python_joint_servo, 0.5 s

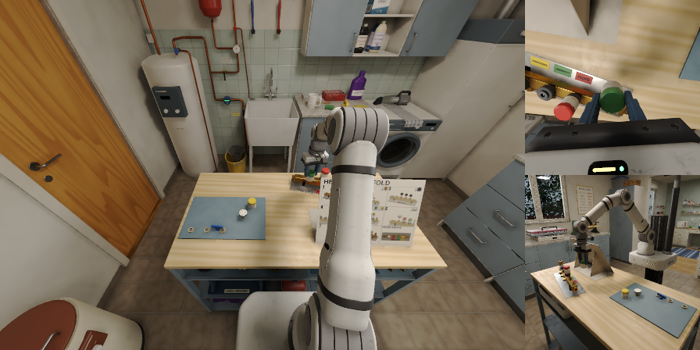R joints 9 39 86 0 55 159, 661 -90 174, 1 0 -100, -21 98 0, 41. Torso joints 575. Base. Head 0 42. Camera 7 150 753, 74 0 -67, 0 -100 0
arm.servo_j([0.151, 0.674, 1.494, 0.003, 0.968, 2.779])
arm.gripper.move(0.041)
torso.move(0.575)
base.move(0.000, 0.000, 0.000)
head.move(0.001, 0.734)

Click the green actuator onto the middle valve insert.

arm.servo_j([0.323, 0.818, 1.172, 0.003, 1.149, 2.806])
arm.gripper.move(0.031)
